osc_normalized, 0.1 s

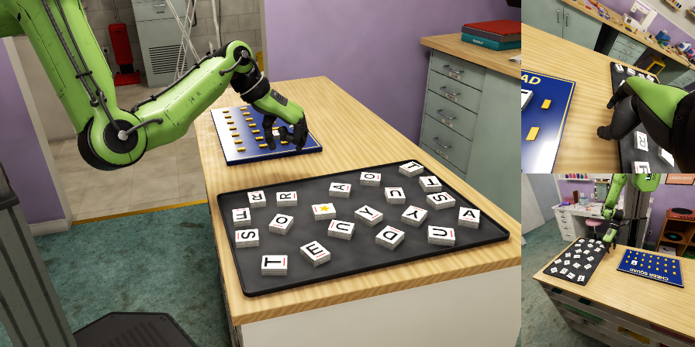R 447 -323 950, 5 11 -99, 66 -75 -5, 27, tips 15 18 124, 15 75 125, 6 44 74, -10 40 66. Base. Camera -119 -951 1344, 54 69 -48, 76 -64 -7

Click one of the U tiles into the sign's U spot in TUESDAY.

[0.000, 0.000, 0.000, 0.000, 0.000, 0.000, 0.45, 0.000, 0.000, 0.000, 0.000, 0.000, 0.000, 0.000, 0.000, 0.000, 0.000, 0.000, 0.000, 0.000, 0.000, -0.040]
